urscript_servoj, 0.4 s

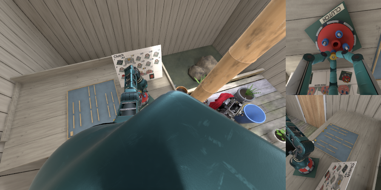R joints 48 40 41 -36 -97 -65, 347 -392 95, 0 0 -100, 95 32 0, 18, tips 0 -17 152, 15 9 151, -14 8 152. Torso joints 830. Base. Head -53 63. Camera 69 -52 885, 28 -36 -89, -79 -61 0
servoj([0.8350, 0.6939, 0.7098, -0.6359, -1.6975, -1.1426])
rq_move(225)
set_thumb([0.000, -0.017, 0.152])
set_index([0.015, 0.009, 0.151])
set_middle([-0.014, 0.008, 0.152])
set_torso([0.830])
set_base([0.000, 0.000, 0.0000])
set_head([-0.9180, 1.0965])

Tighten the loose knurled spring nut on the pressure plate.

servoj([0.8315, 0.4686, 1.1234, -0.6696, -1.3895, -1.8293])
rq_move(218)
set_thumb([0.000, -0.018, 0.152])
set_index([0.016, 0.010, 0.151])
set_middle([-0.016, 0.009, 0.152])
set_base([0.000, 0.000, 0.0005])
set_head([-0.9157, 1.0966])
